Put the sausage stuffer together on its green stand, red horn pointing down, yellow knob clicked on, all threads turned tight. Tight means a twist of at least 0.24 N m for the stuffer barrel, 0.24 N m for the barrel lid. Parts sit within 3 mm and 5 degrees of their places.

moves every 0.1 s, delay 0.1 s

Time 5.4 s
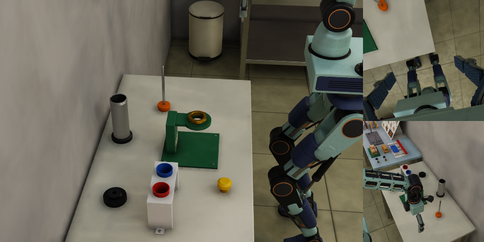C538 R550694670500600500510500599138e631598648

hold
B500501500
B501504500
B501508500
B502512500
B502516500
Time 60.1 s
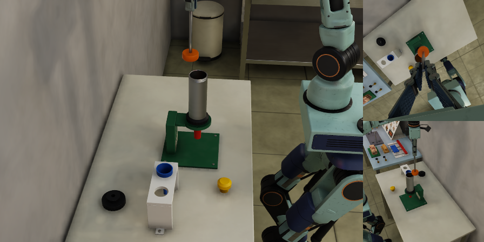C538 R504650585500600500536500593009e589600579

R509513482500483500500
R505516491500485500500
R501513497500488499500
R500507501
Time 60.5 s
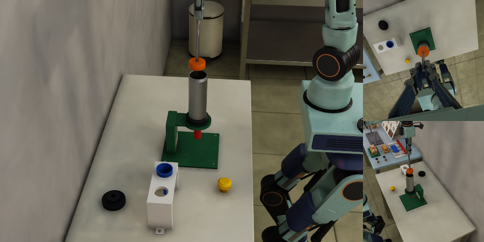C538 R508653577499600500511500599009e595599574

R500503501
R500500500500500501500
hold
R500499500500500500500
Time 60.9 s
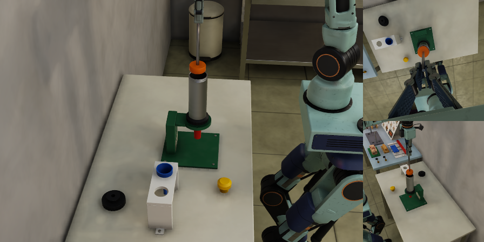C538 R508655577500600500505500600009e595599574

hold
R500501500
R502507500
R503514501
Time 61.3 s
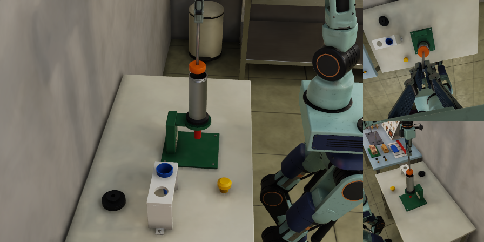C538 R508656577500600500505500600009e595599574

R503526501
R501536500
R500543499
R500545499
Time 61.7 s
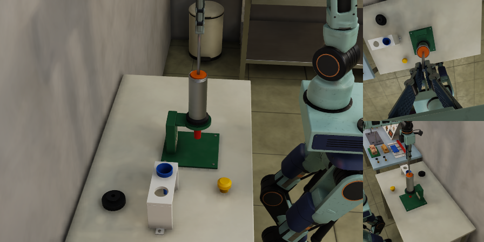C538 R509666577500600500505500600009e597599573

R501544500
R501542500
R501533499
R500526499e494501508
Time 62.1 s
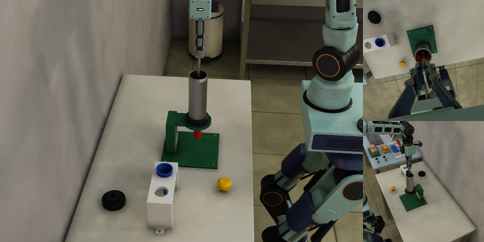C538 R508686577500600500505500600009e595599574

R500518500
R500512501
hold
R500501499
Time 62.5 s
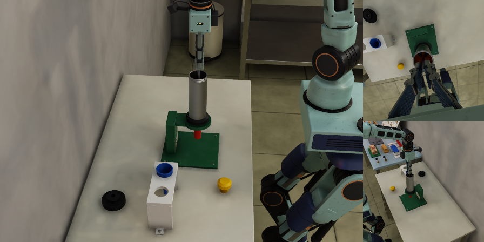C538 R508695577500600500505500600009e593599577

hold
hold
R500500500500500500521
hold
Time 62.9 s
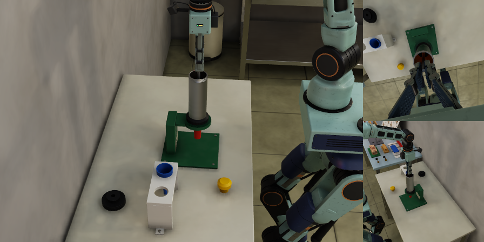C538 R508695577500600500505500600009e593599577

hold
hold
hold
hold
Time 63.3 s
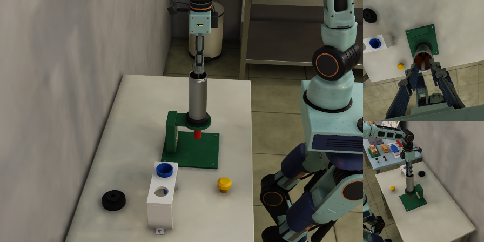C538 R508695577500600500505500600030e593599577

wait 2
R500498500500499500540
R500490500500497500540
R499483499500494500540
R493483494500488500540
R485489487500484500540
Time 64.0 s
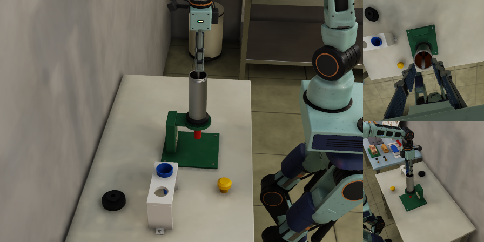C538 R508691576500600500500500600049e594599576

R477500480500482500534
R471510474500482500500
R469517472500482500500
R470521472499481500500
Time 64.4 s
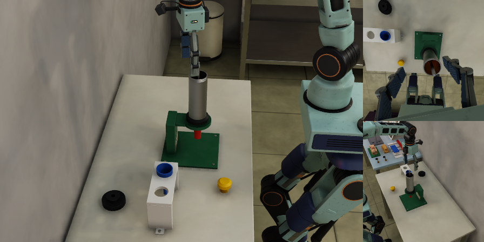C538 R498691567500600500472500596096e580603583

R471523472499481500500
R471525473500482501500
R472525474500483501500
R473526474499482501500e464524502
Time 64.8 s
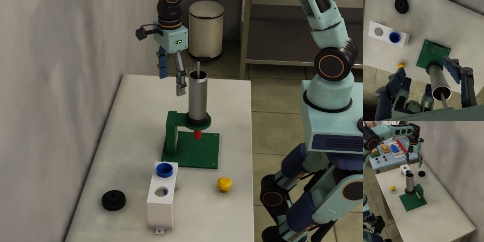C538 R486700557501600500450501586096e566610585

R473528475499482501500e464526500
R474528476500482501500e466526496
R474528475500481501500
R474529476500482501500
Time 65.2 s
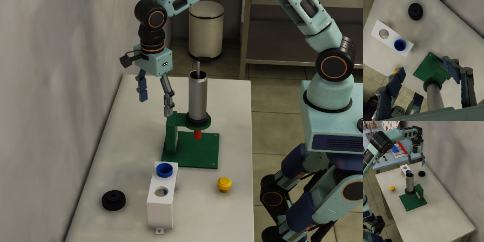C538 R475712546501600500428501570096e550621584

R475530478499482501500
R476530478499482501500
R476531478500482501500
R475532477500482501500
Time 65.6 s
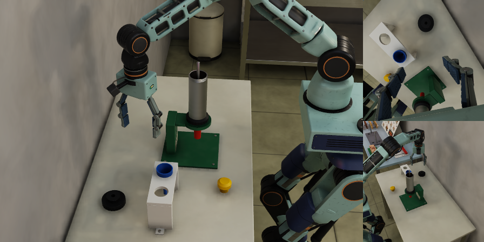C538 R464725536501600499412501547096e537635579

R476532478500482502500
R478533480499482502500
R479534480499482501500
R479535481500482501500
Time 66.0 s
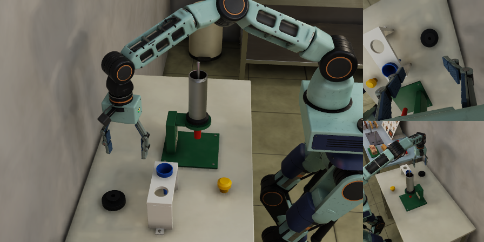C538 R452741525501600499402501518096e525655568

R480537482500482501500
R482537484500482501500
R487535489500482501500
R491531492500483502500
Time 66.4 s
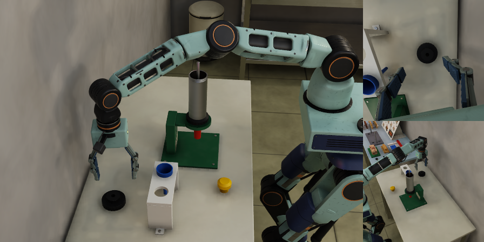C538 R445755519502600500400502494096e521670558

R494523496500485502500
R497515498500489501500
R499507500500494501500
R500502500
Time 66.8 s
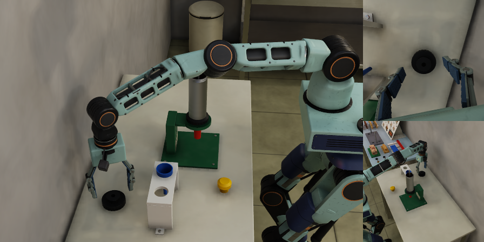C538 R443766517501600500404501472096e520679554

hold
hold
R500511502499500499500
R500521504
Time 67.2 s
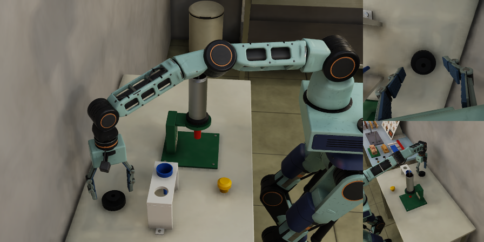C538 R443766517500600500404500470096e520679554

R499523503
R500517501
R500510500
hold
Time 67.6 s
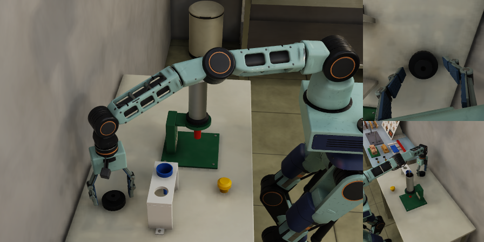C538 R443775518501600499404501470096e520685554

hold
hold
hold
R500500500500500500469
hold
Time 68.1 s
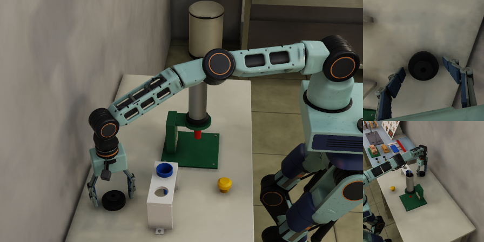C538 R443776518501600499404500470096e520685554

hold
hold
hold
hold
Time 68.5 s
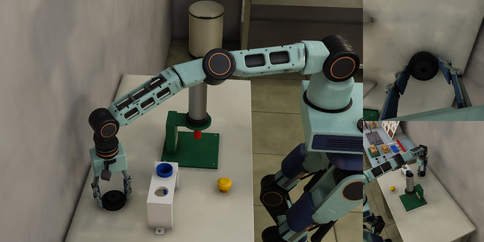C538 R443776518501600499404500470071e520685554

hold
hold
R500500500500500500490
hold
hold
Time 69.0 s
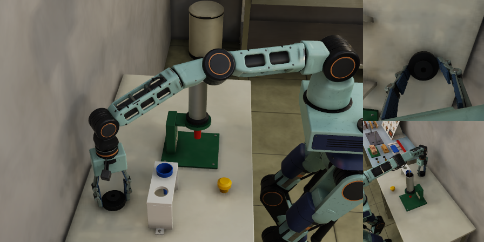C538 R443776518501600499404500470071e520685554

hold
R500498500
R501486501500496500500
R503471503500491500500
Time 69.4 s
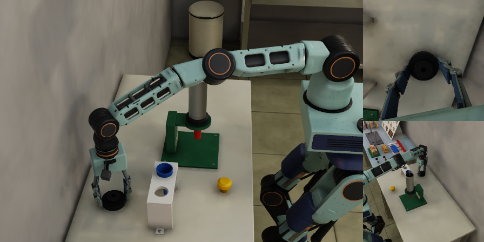C538 R443775518501600499405501470070e520685554

R509457508500487500500e500463524
R515451513500485500500
R519450517500484499500
R522451519500483499500
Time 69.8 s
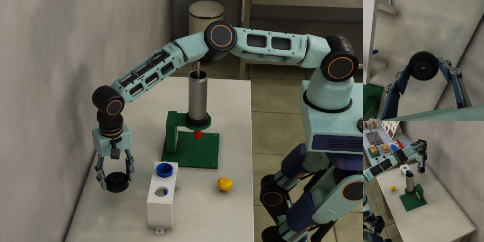C538 R447756522499600500413499451070e521670563

R523453520500483499500
R524453521500483498500
R525455522500483498500
R526456523500484499500e521468529
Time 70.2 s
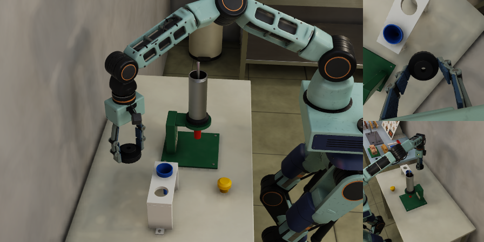C538 R457736531500600500428500430070e527650577

R527456524500484499500e523470529
R527457525500483499500
R527458525500483498500
R527459525500483498500
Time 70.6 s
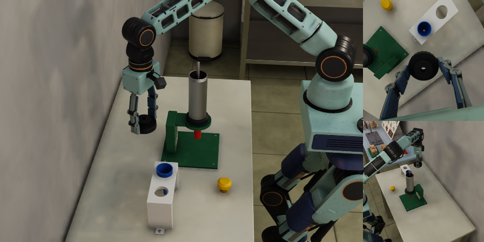C538 R469717541500600500448500415070e538635590

R528459526500483499500
R530460526500483499500
R530461526500484499500e533480520
R529462527500484499500
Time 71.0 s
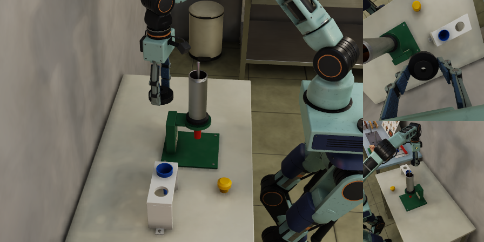C538 R482699552500600500471500404070e553623599

R530463528500483498500
R533464530500483498500
R534467531500483499500
R534472531500483499500e537492519
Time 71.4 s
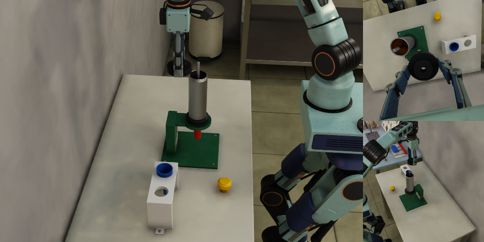C538 R495684564500600500496500400070e569616606

R531484528500483499500
R525498523500484499500
R515510514500486498500
R506514506500489498500e497513517
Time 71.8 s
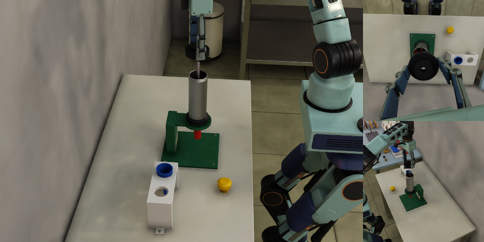C538 R508679575500600501520501402070e584614615

R501511501500494499500e494511512
R500504500500498500500
hold
hold
